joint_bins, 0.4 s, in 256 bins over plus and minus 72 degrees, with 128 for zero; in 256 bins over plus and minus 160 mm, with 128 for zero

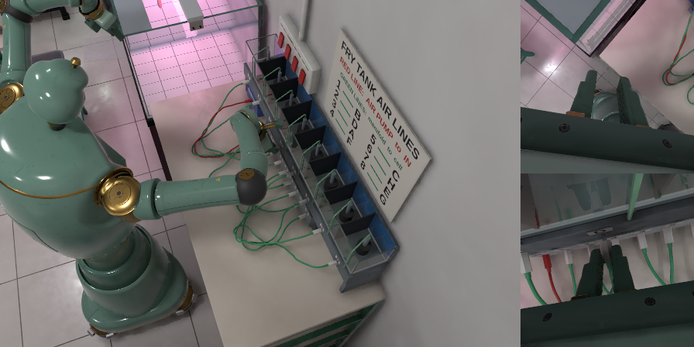R joints 113 51 -118 104 87 -82 114, 569 -322 127, 43 -24 -87, -49 -87 0, 12. L joints 122 53 -74 117 150 -134 115, 434 237 383, 35 0 -94, 1 -100 0, 26. Torso joints 317. Base. Camera -122 -835 1351, 41 33 -85, 65 -76 2

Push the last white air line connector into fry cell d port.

130 127 126 123 129 132 123 0 130 127 128 127 129 127 128 61 124 128 128 128
